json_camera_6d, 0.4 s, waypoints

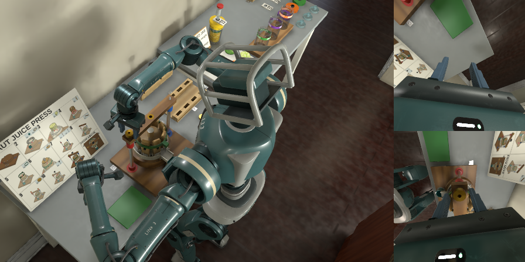R -246 5 1299, -11 55 83, -90 -42 16, 46. L -344 230 1220, -12 55 82, 9 83 -54, 50. Base. Camera 1395, 11 -56 -82
{"right": {"position": [-0.246, 0.005, 1.299], "rotation": [-0.430, 0.723, -0.541, -0.896, -0.415, 0.158], "gripper": 0.046}, "left": {"position": [-0.344, 0.230, 1.220], "rotation": [0.988, -0.010, 0.153, 0.093, 0.834, -0.544], "gripper": 0.050}, "base": [0.000, 0.000, 0.000]}

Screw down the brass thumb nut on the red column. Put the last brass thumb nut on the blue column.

{"right": {"position": [-0.203, -0.043, 1.300], "rotation": [-0.434, 0.724, -0.536, -0.896, -0.412, 0.169], "gripper": 0.050}, "left": {"position": [-0.320, 0.173, 1.225], "rotation": [0.643, -0.592, 0.486, 0.757, 0.587, -0.286], "gripper": 0.050}, "base": [0.000, 0.000, 0.000]}
